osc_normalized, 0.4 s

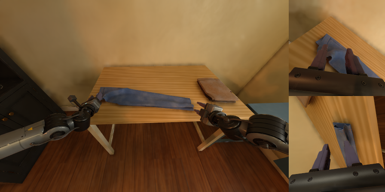R 598 -299 896, 85 7 -52, -52 20 -83, 36. L 651 315 912, 96 14 -24, 22 -90 38, 44. Base. Head 2 45. Camera 241 3 1334, 71 2 -71, 3 -100 0

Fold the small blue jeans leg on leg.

[0.000, 0.000, 0.000, 0.000, 0.000, 0.000, 0.23, -0.005, 0.024, -0.035, -0.401, 0.032, 0.170, 0.06, 0.000, 0.000, 0.000, 0.000, 0.000]
